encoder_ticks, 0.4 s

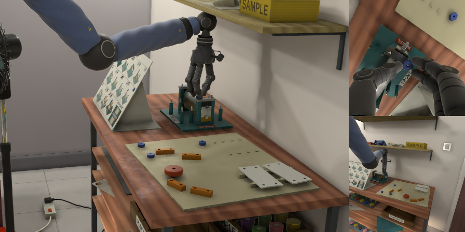R joints 32 21 -2 66 55 -112 124, 831 -578 907, -6 0 -100, -99 15 6, 19, tips 0 -21 175, 15 19 177, -15 21 178. Torso joints 931. Base. Camera -1007 -1558 1464, 82 49 -30, 52 -85 4
2414,2286,2029,2801,2679,774,3459,19,0,-21,175,15,19,177,-15,21,178,931,0,0,2048

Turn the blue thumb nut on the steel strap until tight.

2381,2257,2097,2861,2474,815,3114,24,0,-23,176,15,23,178,-15,22,178,931,0,0,2048
